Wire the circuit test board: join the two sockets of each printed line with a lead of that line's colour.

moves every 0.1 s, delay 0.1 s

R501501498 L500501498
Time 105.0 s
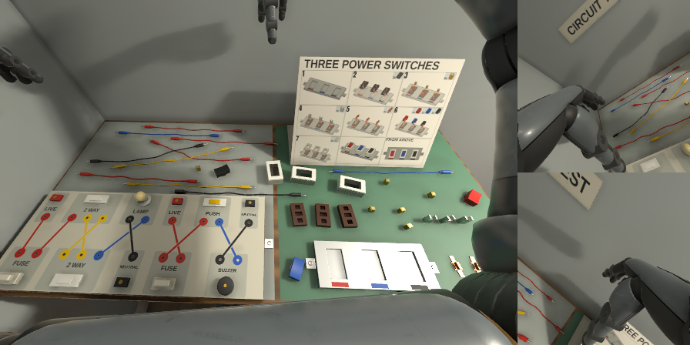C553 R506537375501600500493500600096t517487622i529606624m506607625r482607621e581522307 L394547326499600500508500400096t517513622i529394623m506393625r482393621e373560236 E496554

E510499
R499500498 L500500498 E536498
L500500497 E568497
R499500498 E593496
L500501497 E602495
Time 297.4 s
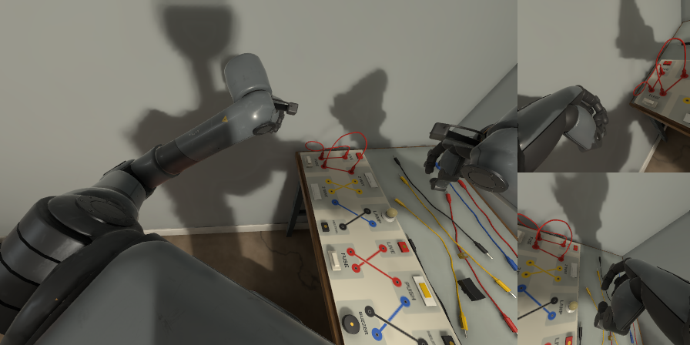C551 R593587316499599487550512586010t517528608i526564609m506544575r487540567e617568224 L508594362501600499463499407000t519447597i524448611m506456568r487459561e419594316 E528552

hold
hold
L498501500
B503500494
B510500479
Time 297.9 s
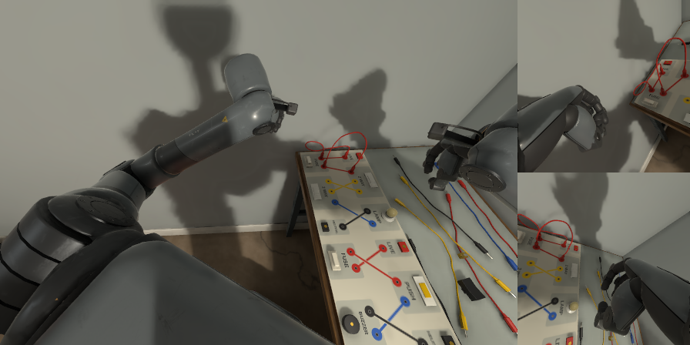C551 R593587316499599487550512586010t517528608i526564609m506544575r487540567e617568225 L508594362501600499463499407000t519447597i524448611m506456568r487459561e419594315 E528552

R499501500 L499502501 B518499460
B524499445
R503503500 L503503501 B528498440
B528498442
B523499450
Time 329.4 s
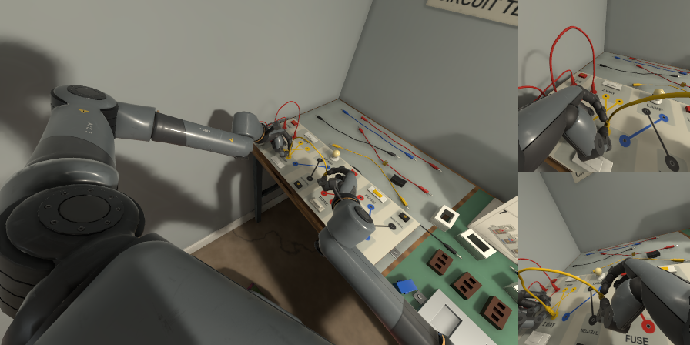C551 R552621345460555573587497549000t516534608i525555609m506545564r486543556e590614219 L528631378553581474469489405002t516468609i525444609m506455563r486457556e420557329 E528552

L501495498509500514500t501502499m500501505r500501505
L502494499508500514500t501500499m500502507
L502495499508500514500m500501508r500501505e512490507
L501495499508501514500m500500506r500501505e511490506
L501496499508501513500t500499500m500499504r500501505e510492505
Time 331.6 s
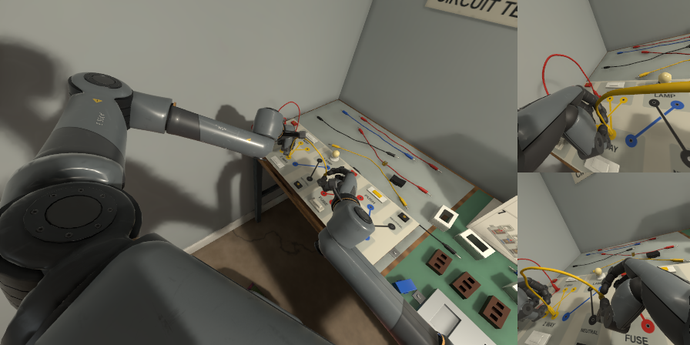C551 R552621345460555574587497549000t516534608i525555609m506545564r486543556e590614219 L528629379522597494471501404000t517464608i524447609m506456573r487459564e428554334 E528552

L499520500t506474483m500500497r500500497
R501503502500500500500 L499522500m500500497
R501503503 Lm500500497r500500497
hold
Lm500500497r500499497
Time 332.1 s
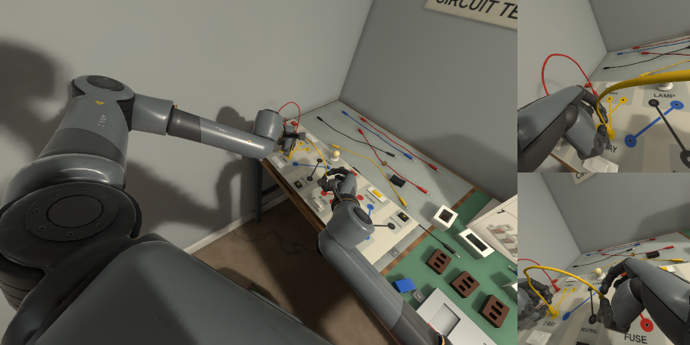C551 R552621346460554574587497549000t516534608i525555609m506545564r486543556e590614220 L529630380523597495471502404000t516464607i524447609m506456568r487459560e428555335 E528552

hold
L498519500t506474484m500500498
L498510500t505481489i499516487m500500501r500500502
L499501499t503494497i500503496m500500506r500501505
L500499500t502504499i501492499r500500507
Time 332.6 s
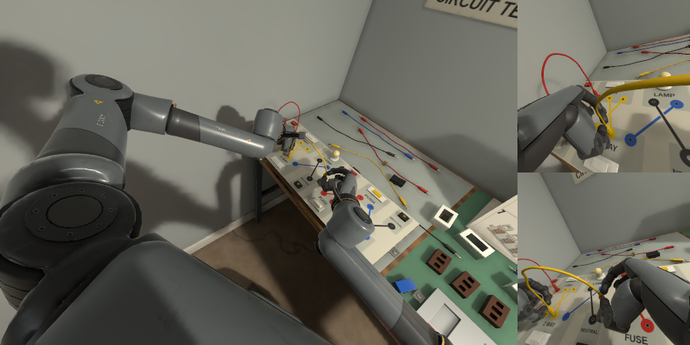C551 R552621346460555574587497549000t516534608i525555609m506545564r486543556e590614220 L528629379522597494471501404000t516464608i524447609m506456566r487459559e428554334 E528552

L500498500t502506500i501490500m500500506r500500506
L501495499500500500500t501507501m500500505r500501505
L501493498
Lt500501500i500499500
Rt503505498 Li500501500
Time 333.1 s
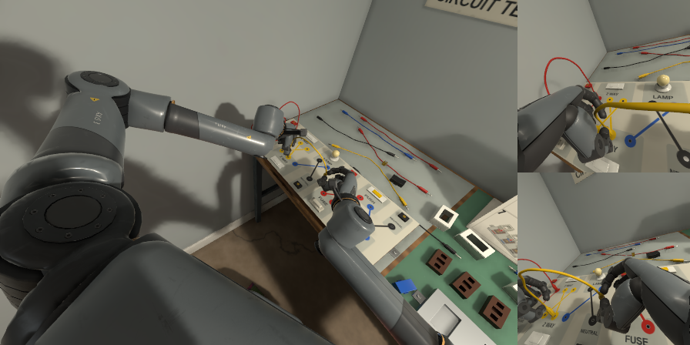C551 R552621345460555574587497549000t516534608i525555609m506545564r486543556e590614219 L528627378521598494471500404007t518470608i525437609m506456575r487460567e427553334 E528552

hold
hold
hold
L500501500
hold
hold
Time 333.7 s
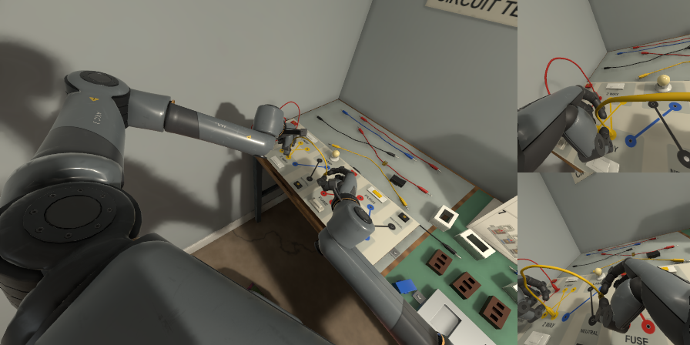C551 R552621345460555574587497549000t518534608i525555609m506545564r486543556e590614219 L528627378521598493471500404006t518470607i525438609m506456575r487460567e427552333 E528552

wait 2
L499504500499500499500t500499500i500502500
L499507500t500496500i500505500
L499506500
L500503500t499496500i499505500
Li499505500
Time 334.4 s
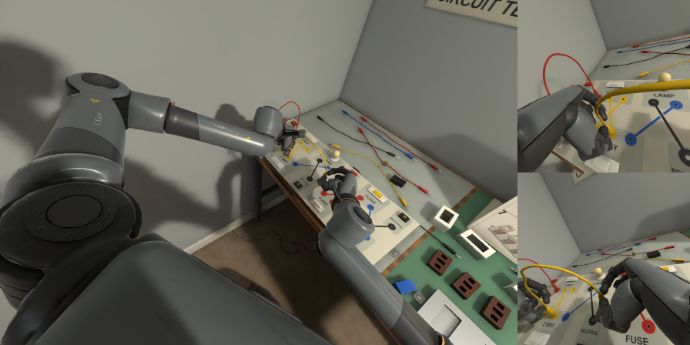C551 R552621345460555574587497549000t518534608i525555609m506545564r486543556e590614219 L528628378522597493471499404000t518466607i525443609m506456575r487460567e427553333 E528552

Lt500497500i500505500
L500503500t500497500i499505500
Rt500505497 L500506500t500496500i500503500
L500509499t500501500i500501500
L500513499t502491495i499510493m500500498r500499498e502501501
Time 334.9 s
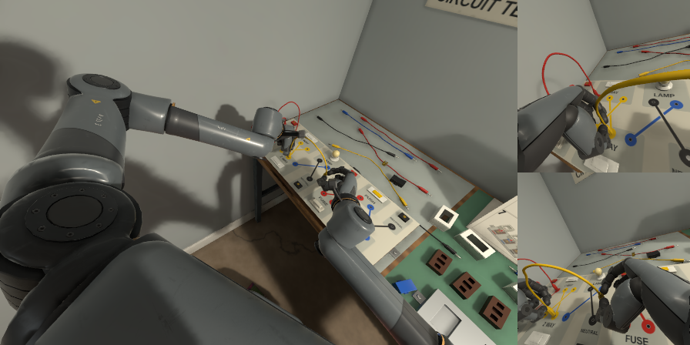C551 R552621345460555574587497549000t517534608i525555609m506545564r486543556e590614219 L528629378522597493471500404000t517464608i524447610m506456575r487460567e427554333 E528552

L500516499t504481489i499518486m500500497r500500497
L500517499t505474484i498524480m500500497r500500497
L499517499m500500497r500500497
Lm500500497r500500497
Lm500500497r500500497
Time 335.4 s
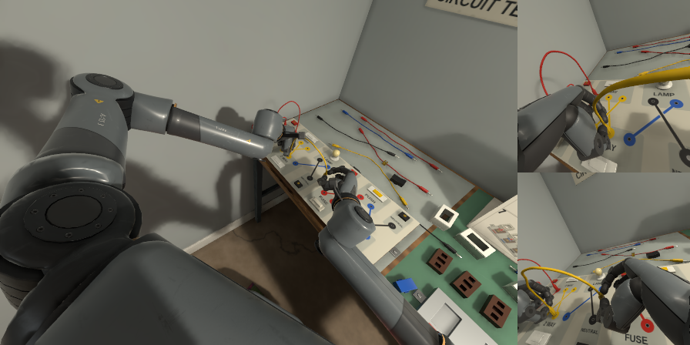C551 R552620346460554574587497549000t517534607i525555609m506545564r486543556e590614220 L529630379523597494471501404000t516465607i524447609m506456571r487460563e428554335 E528552

hold
Lm500500497r500500497
hold
L499511499t507475485i498523480m500500498
L499506499t506482490i499516487m500500501r500500501
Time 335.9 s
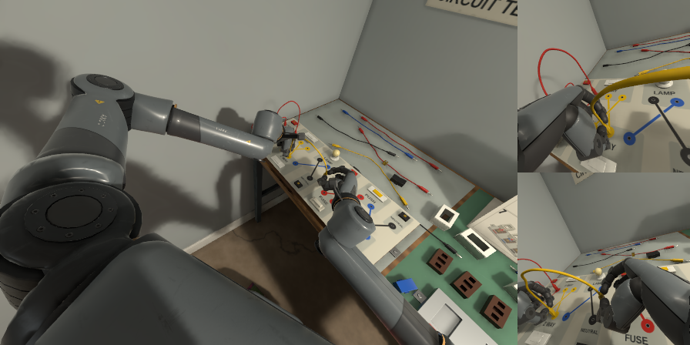C551 R552620346460554574587497549000t517534607i525555609m506545564r486543556e590614220 L528631379523597493471500404000t515464607i524447610m506456567r487460559e428554334 E528552

L499500499t503496498i500501496m500500505r500500505
L494495502498497498500t502506500i501490499m500500506r500500507
R500500500 L488490505496493495500t502509501i501488500m500500506
R500497501501497501500 L482487507493490493500t501509501i501489501m500500504r500500503
R500495505502495502500 L479488509492489492500t500504501i500496501
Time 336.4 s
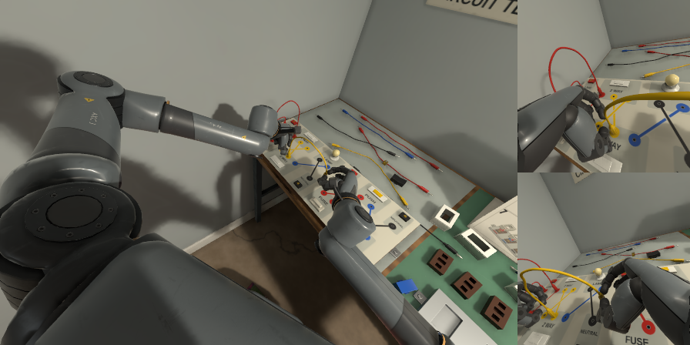C551 R552620346459554573587497550000t517534607i525555609m506545564r486543556e590614219 L525627379527596490478496403007t517470607i525437609m506456573r487460566e425552332 E528552

R500493515502493503500 L477491511492488491500r500500501
R500491526502491504500e511488521 L477495511491488491500i500501500
R499492536501491504500t502506498i500495497e510486531 L477497510491488491500
R497493542500492503500t502507497i500494496e506486539 L478500510491488491500
R495495546499494502500t502508497i500493496e501485544 L479503509492488491500
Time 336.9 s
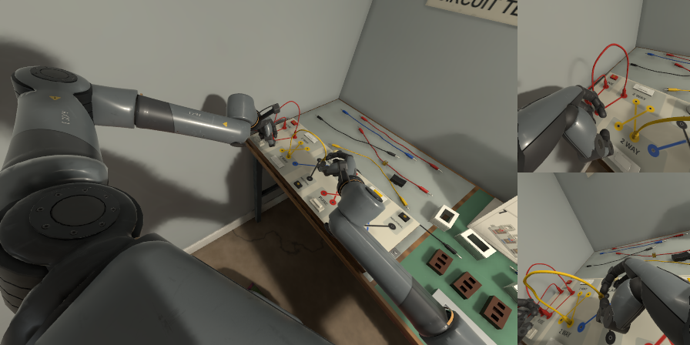C551 R551616358446549568578501562000t517534607i525555609m506545564r486543556e594610227 L513623385546587484499482402010t517473608i526436609m506456575r487460567e415548327 E528552

R493496549497495501500t502509496i500492495 L480504509492488491500
R491498549496496500500t502510495i499491494 L482507508491488491500
R490500548495497500500t502511495i499490494 L484508507491488491500
R489504543494498499500 L486509507492488491500
R488506538493500498500e482476541 L489509506492488490500
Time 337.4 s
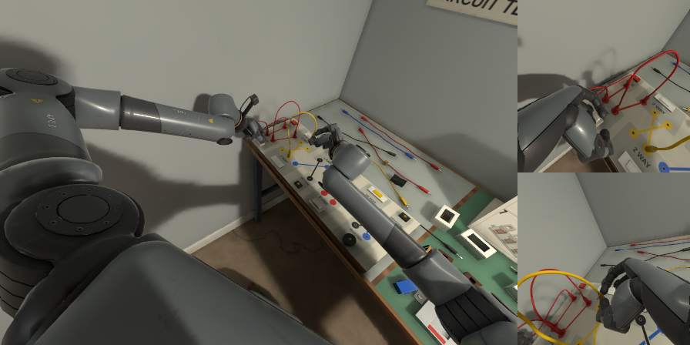C551 R547614384439553560573506568000t517534608i525555609m506545564r486543556e590600252 L503625389565574483516465408010t517473608i526436609m506456575r487460567e410547323 E528552

R489511531491502498500 L492508504492488490500
R491515524490502498500 L494506503492489491500
R494518515491503498500 L497505501494492493500
R497517507492503497500 L499503500496495496500
R499511502495502498500t502509496i499491495
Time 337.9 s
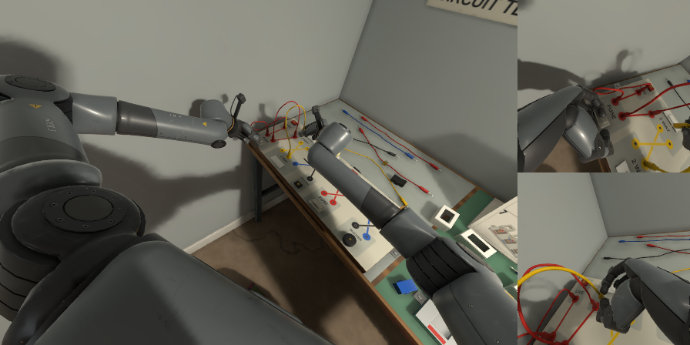C551 R542621398443564552575514564000t517535608i525555609m506545564r486543556e580590269 L500628391578561488526450418010t517472608i526436609m506456575r487460567e408548321 E528552

Rt502508496i500492495 L501500499500499500500
R500502499t502505498i500495497m500500499
hold
Rt501505498
hold
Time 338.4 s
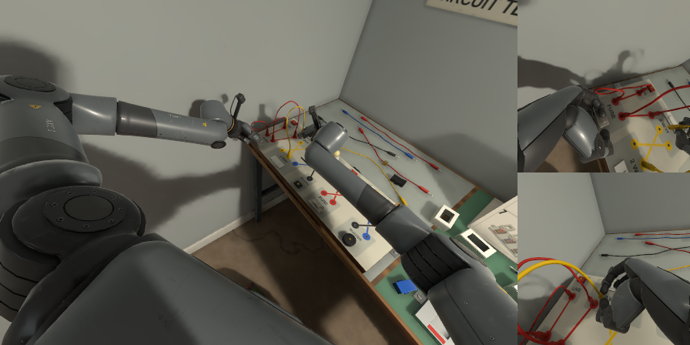C551 R542623398444566551576515563000t517534608i525555609m506545563r486543556e577590271 L500628391579560488527449418010t517472608i526436609m506456575r487460567e408549321 E528552

R499502499t501506497
R499505498i499494496m500500501
R499507498t501507497i499493496
R500508499
R502508500
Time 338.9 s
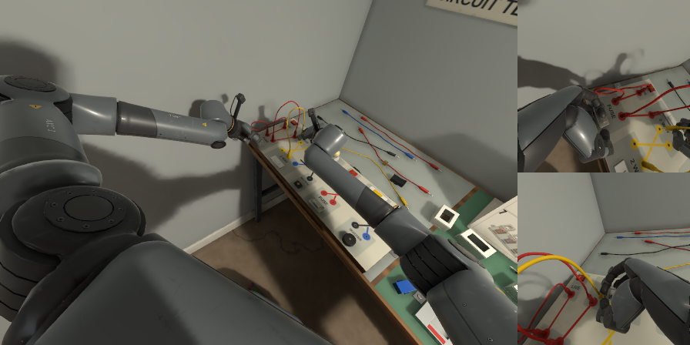C551 R542624397444566551576515563000t517534608i525555609m506545564r486543556e577591270 L500628391579560488527449418010t517472608i526436609m506456575r487460567e408549321 E528552

R503508500
R502506500
R501504500500500499500
R500503500497500496500
R500502499493500491500
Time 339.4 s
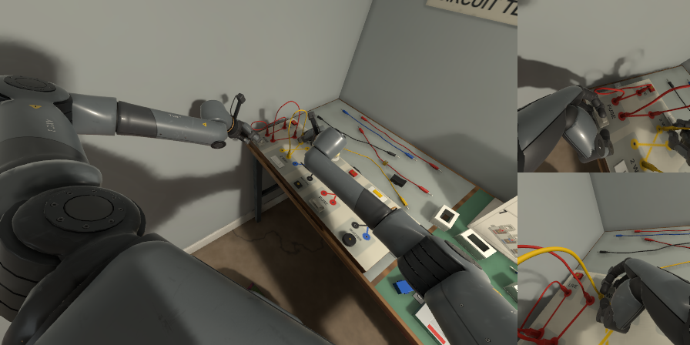C551 R542627397445567551576515563000t516534608i525555609m506545564r486543556e576591270 L500628391579561488527449418010t517472608i526436609m506456575r487460567e408549321 E528552

R500500499492500490500
hold
R500501500
Re503496501
hold
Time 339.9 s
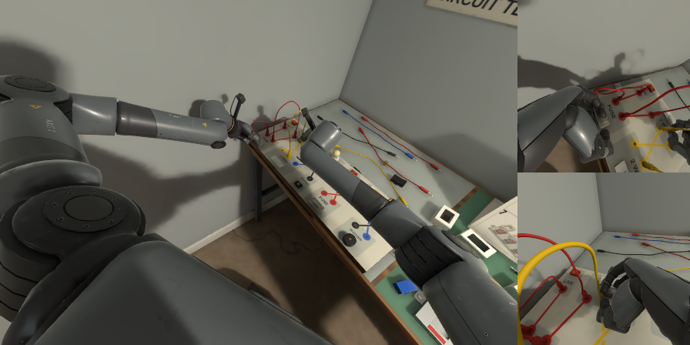C551 R543628397452576545578512562000t516534608i525555609m506545564r486543556e575588273 L500628391579560488527449418010t517472608i526436609m506456575r487460567e408549321 E528552

hold
hold
hold
hold
hold
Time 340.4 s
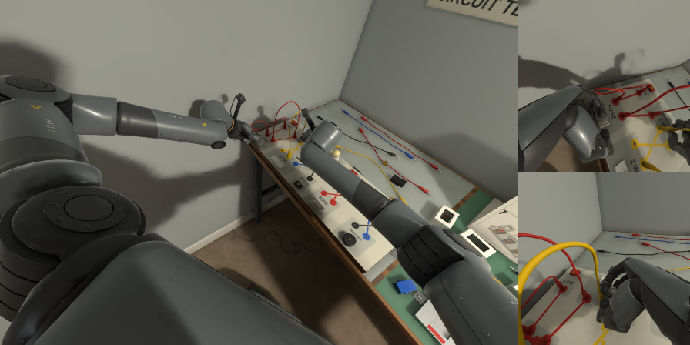C551 R543628397452576545578512562000t516534608i525555609m506545564r486543556e575587273 L500628391579560488527449418010t517472608i526436609m506456575r487460567e408549321 E528552

R500503501t502509496i499492495r500500501
R500504501501500501500t503513494i499489493
R500506500
R501507500t504516492i499486491
Rt504518490i499484489
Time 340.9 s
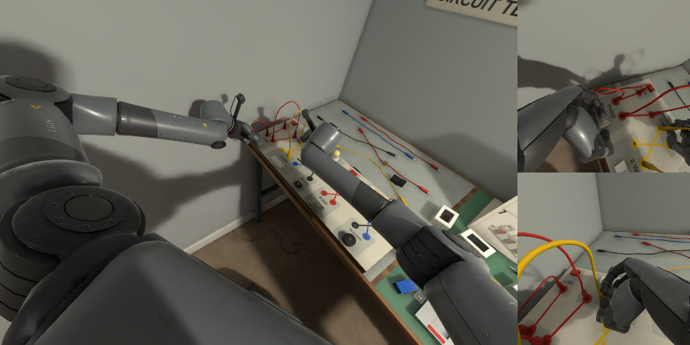C551 R543629397452575546577512562000t516535608i525555609m506545564r486543557e575588273 L500628391579560488527449418010t517473608i526436609m506456575r487460567e408549321 E528552

Rt504520488i498482487
R500503500t505523487i499480485
Rt505525485i498478483
Rt504520489i499482487
R500502500t501507497i499493496
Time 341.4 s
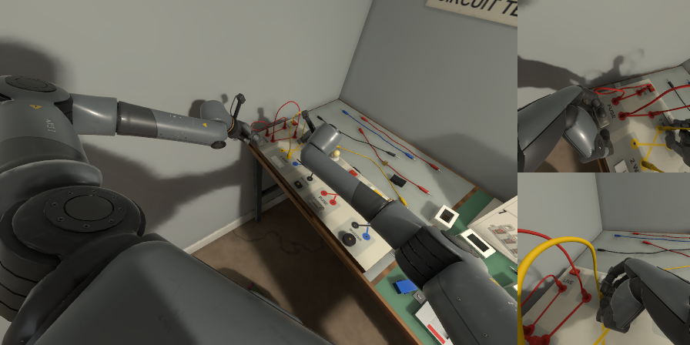C551 R543629397452575546577512562000t516535608i525555610m506545564r486543557e575588273 L500628391579560488527449418010t517472608i526436609m506456575r487460567e408549321 E528552

R500501501t500499500i500501500
R501500501499500499500t500498500
R500499500497500497500t500497500i500502500
R499497500494500493500t500497500i500503500
R498495501492500489500t500496500i500504500
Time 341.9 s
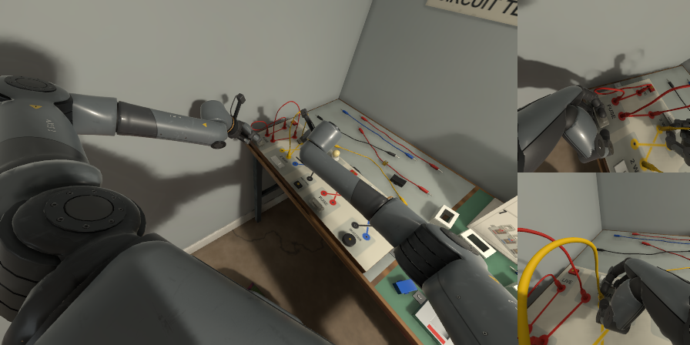C551 R543629397454578543578512562002t516532608i525557610m506545564r486543557e574587274 L500628391579561488527449418010t517473608i526436609m506456575r487460567e408549321 E528552

R498494501490500487500t500499500i500505500m500499503r500499503
R497495501490500488500t501500500m500499507r500499505
R498495501490500488500m500499507r500499505
R498496501489500488500i500500499m500500506r500499505e476475515
R498496501489500487500t500500499m500500504r500499504e471472515
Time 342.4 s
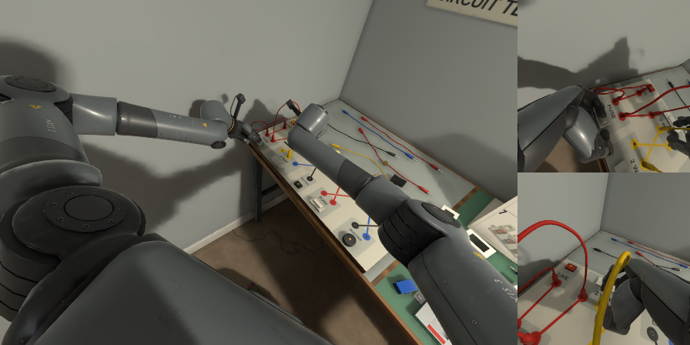C551 R542626397474593527580505560005t517531608i525562609m506543571r487542562e565578281 L500628391579561488527449418010t517473608i526436609m506456575r487460567e408549321 E528552

R499495501491500488500m500500503r500499504e467476511
R499496500494500493500e476485506
hold
R501501500
hold
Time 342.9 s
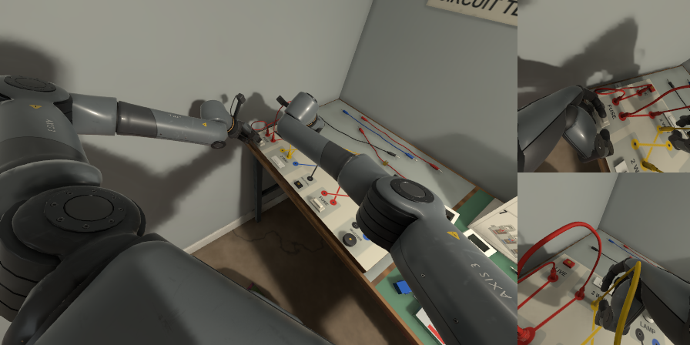C551 R543624397487598516580500560005t517531607i525561609m506543574r487540567e553569286 L500628391579560488527449418010t517473608i526436609m506456575r487460567e408549321 E528552

Rm500500501
Rt500502500i500498500
R500502500501500500500t500504500i499496500
R502503501t500504500i499496500
Rt500504500i499495500e503496501
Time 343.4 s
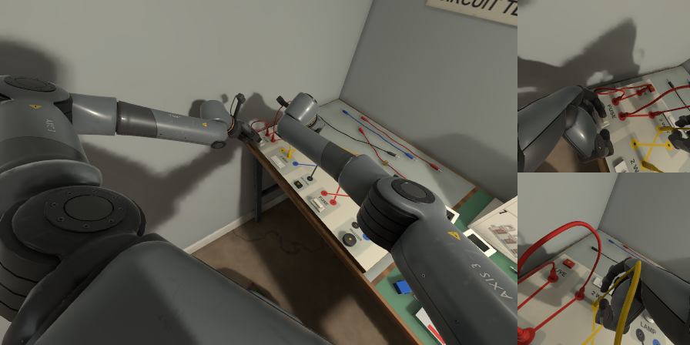C551 R543625397487598517580500560001t517533607i525559609m506543575r487541567e553569286 L500628391579560488527449418010t517472608i526436609m506456575r487460567e408549321 E528552

Ri499495500
R500501500t500503500i499495500
R500502500t500503500i499495500
R500504500t500504500i499495500e503494500
R500506500t500504500i499495499
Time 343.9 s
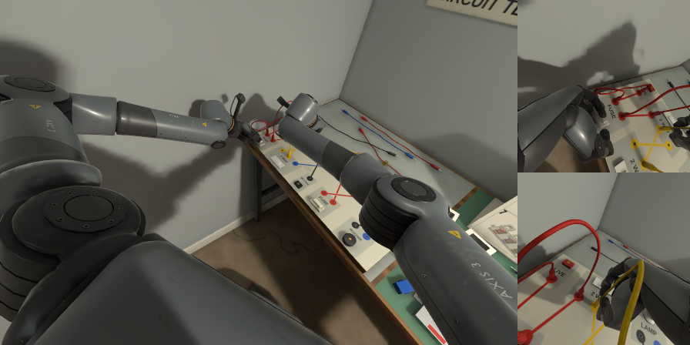C551 R543625397487598518580500560000t517537608i524552609m506543575r487541567e554568286 L500628391579560488527449418010t517472608i526436609m506456575r487460567e408549321 E528552

R500508500t501504498i500496498m500500499
R499511500t502514492i499487491m500500497r500500498
R499514500t504523486i498480484r500500497e495501499
R500515500t505525484i499478482m500500497r500500497e496499499
R500514500m500500497r500500497
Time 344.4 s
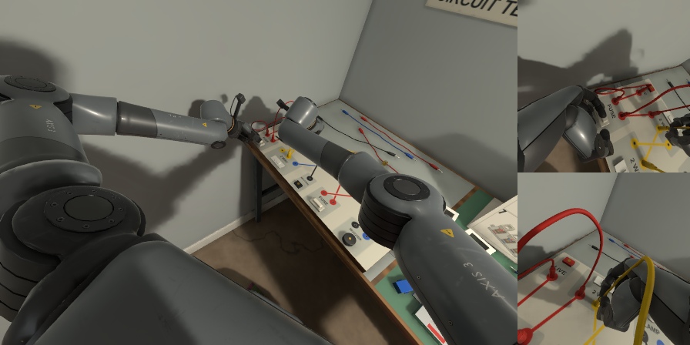C551 R543627398487598518580499560000t517537607i524551608m506543572r487541564e553568287 L500628391579560488527449418010t517472608i526436609m506456575r487460567e408549322 E528552

R500516500m500500497r500500497
R500517501t505524485m500500497r500500497
Rm500500497r500500497
Rm500500497
R500516500m500500497r500501497
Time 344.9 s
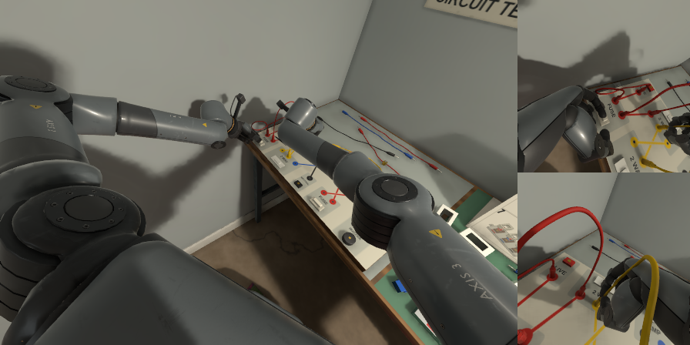C551 R543628399488597519580499560000t517537606i524550607m506544567r487541560e549568288 L501627392579560489527449418010t517472608i526436609m506456575r487460567e409549323 E528552

Rm500500497
Rm500501498
Rr500501499
Rm500501499 Le499503499
Rr500501499 Le496511496
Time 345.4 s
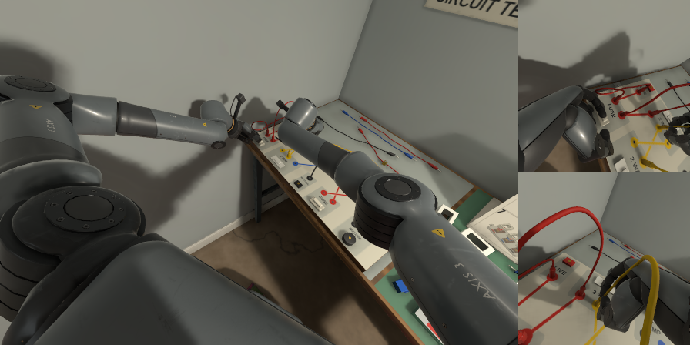C551 R543627399488597519580499560000t517537606i524550607m506544564r487542557e550568287 L501627392579560489527449418010t517472608i526436609m506456575r487460567e408549323 E528552

Le495516495
L502504503e494518493
Le495520493
Le495522492
L501504503e496523492
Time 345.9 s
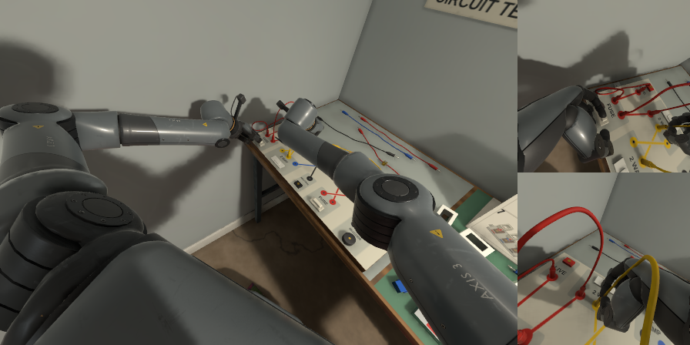C551 R543628399488597519580499560000t517537606i524550607m506545563r486543556e550568287 L501628392579560489527449418010t517472608i526436609m506456575r487460567e406558320 E528552

Le497524491
L502503503500501500500e499528490
Le501531489
Le503533488
L502504503e507535488
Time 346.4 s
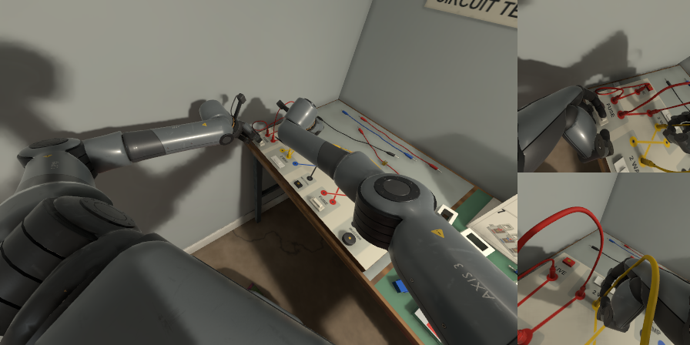C551 R543628399488597519580499560000t517537606i524550607m506545563r486543556e550568287 L501627391579561488527449418010t517472608i526436609m506456575r487460567e405573314 E528552

Le510536487
L502503503e514537486
Le518537486
Le522536486
L502504504500500500500e526535486
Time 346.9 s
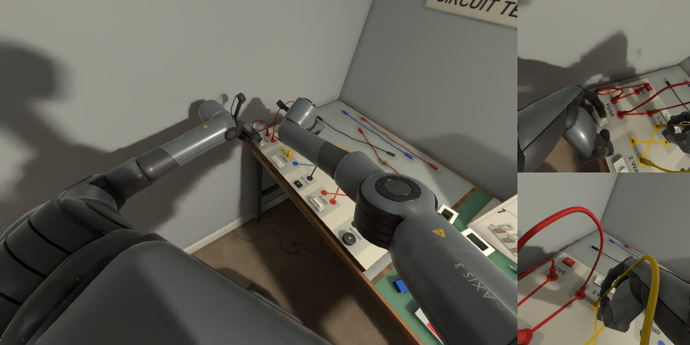C551 R543627399488597519580499560000t517537606i524550607m506545563r486543556e550568287 L501627391579560489527449418010t517472608i526436609m506456575r487460567e412594307 E528552

L502503504e530532486
L502503503e525523490
Le512510496
L501504503
hold
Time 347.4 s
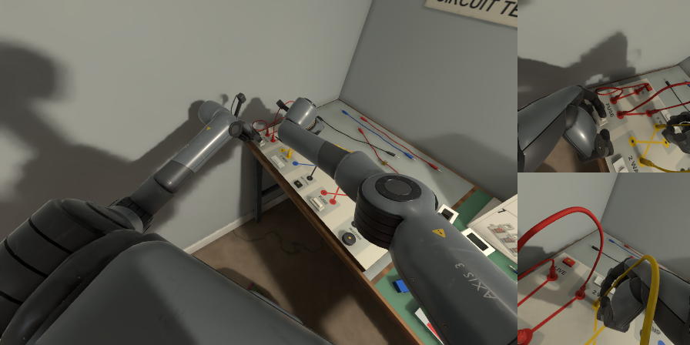C551 R543627399488597519580499560000t517537606i524550607m506545563r486543556e550568287 L500627391579560489527449418010t517472608i526436609m506456575r487460567e424608301 E528552

hold
R500508500e507496501
R500501500t504519490i499484489m500500502r500499502e516487503 L502502503
R506495495498501499500t501506497i500499497m500500506r500498506e527484503 L502496502501502502500
R513489488498503497500t500493501i501512500m500497508r500499507e534483502 L502486500503504504500
R519483481498504496500t500490501i501514501m500499508r500500507e540480499 L506472498506508506500
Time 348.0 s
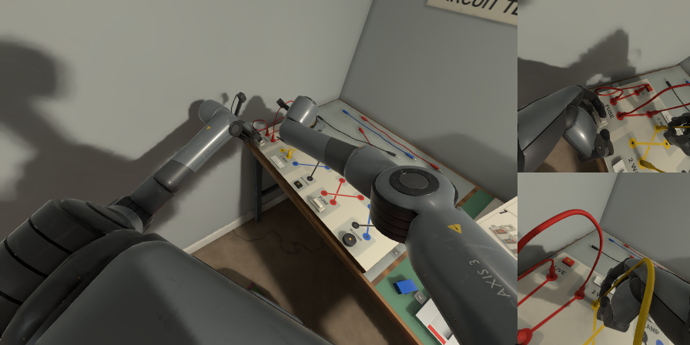C551 R543626396488598517580500559000t517537607i524551608m506545566r487541559e557563287 L501627391578561488527450418010t517472608i526436609m506456575r487460567e423607300 E528552

R523480474498504496500i501513502m500500506r500499505e545478495 L512462496507511509500
R527479470498504496500i500505501e548478490 L520459496508512510500
R529480468498504496500t500499500e546478487 L525463497508512510500
R530480467497504496500 L528466497507512510500
R530480466497503497500 L529469496507512509500
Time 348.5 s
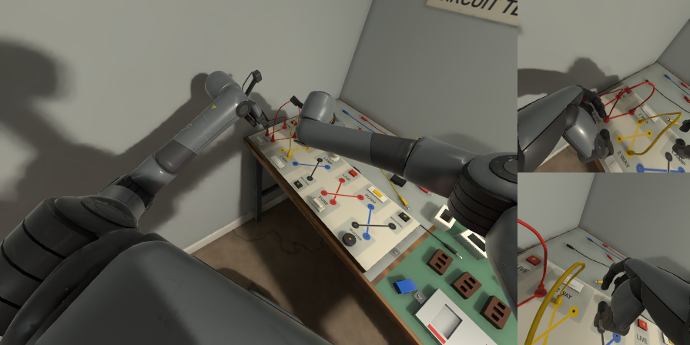C551 R557616383497599515585495553010t517528608i526565609m506544575r487540566e581553283 L508608390564575483517465408010t517472608i526436609m506456575r487460567e425599311 E528552

R530481464497503497500 L531472495507511509500
R531482463498504497500e535481476 L533475495506511508500
R531482464498504498500e533482474 L534478495506511508500
R531483464497503498500e530482472 L534481495506510508500
R531484464497503498500 L535483496506510508500
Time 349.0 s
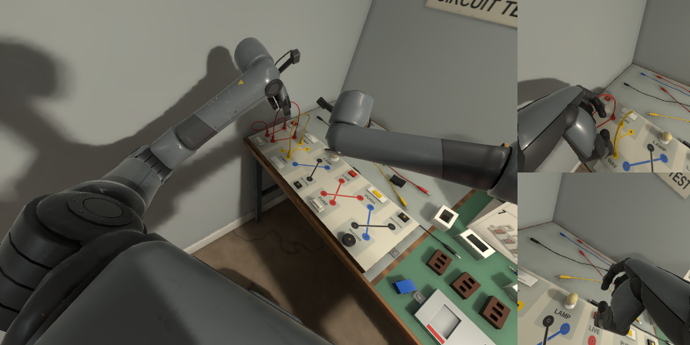C551 R573606363503599512588492547009t517528608i526565609m506544575r487540566e601545271 L525594388547586481501478403010t517472608i526436609m506456575r487460567e436589325 E528552

R531483463497503498500 L536484496506511508500
R531483463497504498500 L537485495506511508500
R531485463497504498500e520485467 L536489495506511508500
R531485463497504498500e518484465 L537491496506512508500
R531486464497504498500e515482464 L536493496506513508500
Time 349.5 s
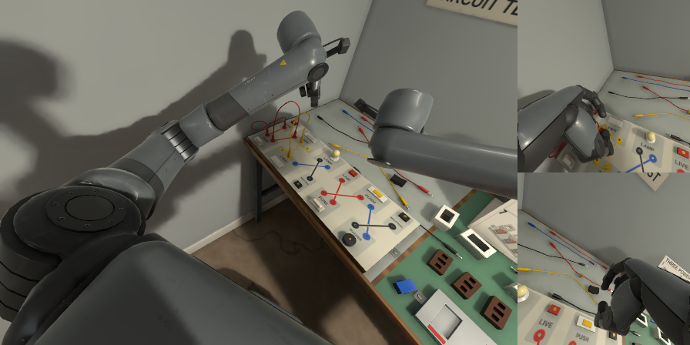C551 R591596343507599507590490542009t517528608i526565609m506544575r487540566e615537253 L544584385528594483483487402010t517472608i526436609m506456575r487460567e453578334 E528552

R530487465497503498500e512483464 L535496496506513508500
R528488467497503498500e509486466 L533498496506513508500
R524490471497504499500 L529501497507514508500
R521492475497504499500 L525504497507514508500
R517494480497504499500 L520507498506514508500
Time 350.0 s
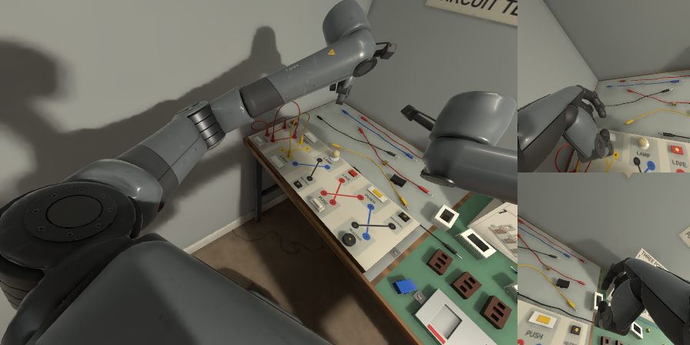C551 R606589324511599502592489537009t517528608i526565609m506544575r487540566e621529235 L562582384508599489460493409010t517472608i526436609m506456575r487460567e470568336 E528552

R512496486497504499500 L515509499506514507500
R507498492498503499500 L510510500505512506500
R503499496498502499500 L504509500504509505500
L501505500
hold
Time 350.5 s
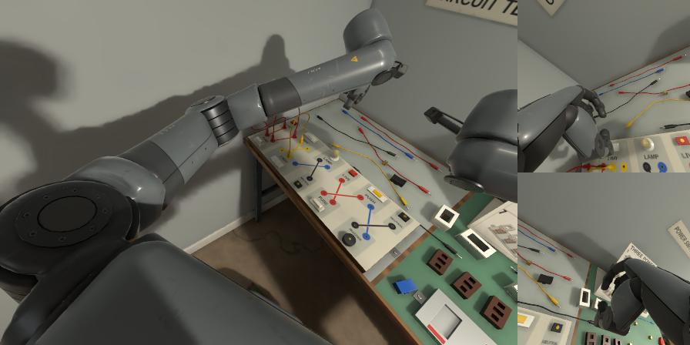C551 R613586317512599497594489531009t517528608i526565609m506544575r487540566e622528228 L569586383493600499440495420010t517472608i526436609m506456575r487460567e476565335 E528552

L499501500500500500500
hold
B501500500
B509500500
B522500499
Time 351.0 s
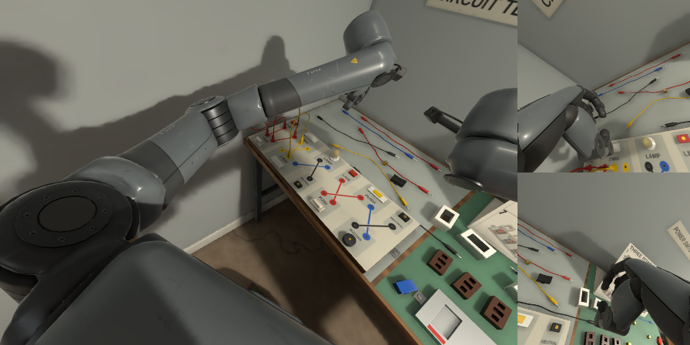C551 R613586317513599497594489531009t517528608i526565609m506544575r487540566e622528229 L569586384493600500439495421010t517472608i526436609m506456575r487460567e476565335 E528552

B532500498
B533500496
B524500496
hold
hold
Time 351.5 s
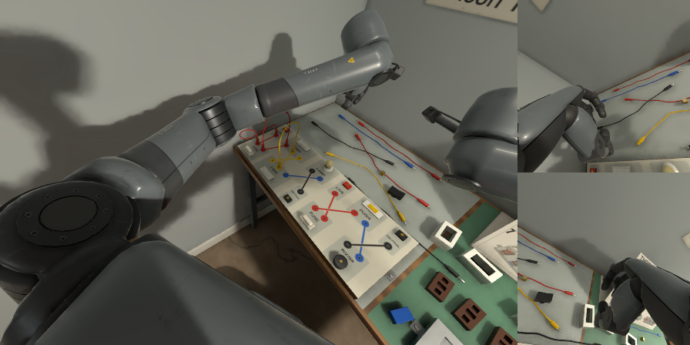C552 R608589315510599496595491531009t517528608i526565609m506544575r487540566e612528225 L565589382491600498440493421010t517472608i526436609m506456575r487460567e465565331 E528552

hold
hold
hold
L515485467
L521490474502509497500
